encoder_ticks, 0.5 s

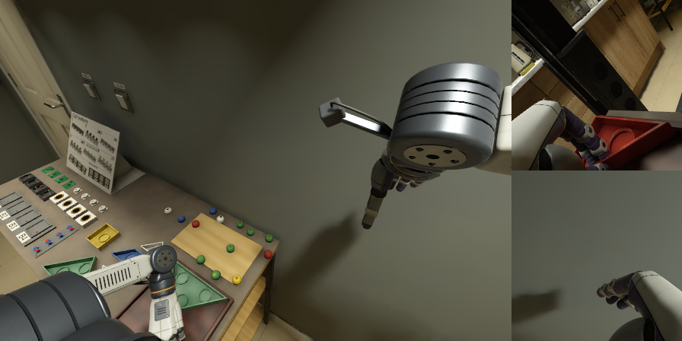R joints 115 20 -91 114 -101 93 -82, 469 5 467, 0 0 -100, 100 -9 0, 96, tips 15 -12 123, 21 106 124, 4 106 125, -13 107 122, -28 104 102. L joints -28 52 -6 103 91 -97 -126, 151 324 35, -20 -23 -95, 65 70 -31, 0, tips 15 -41 124, 23 -53 126, 7 -54 125, -10 -43 57, -21 -38 54. Torso joints 827. Base. Camera 124 45 750, 67 40 -62, 51 -86 0
3360,2274,1018,3345,894,3110,1117,96,15,-12,123,21,106,124,4,106,125,-13,107,122,-28,104,102,1727,2637,1984,3219,3087,949,616,0,15,-41,124,23,-53,126,7,-54,125,-10,-43,57,-21,-38,54,827,0,0,2048

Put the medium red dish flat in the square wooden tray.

3360,2273,1018,3344,894,3110,1117,96,15,-12,123,21,106,124,4,106,125,-13,107,122,-28,104,102,1679,2668,2056,3253,3138,953,645,17,15,-30,124,24,-63,126,7,-62,126,-10,-42,60,-20,-38,57,827,0,0,2048
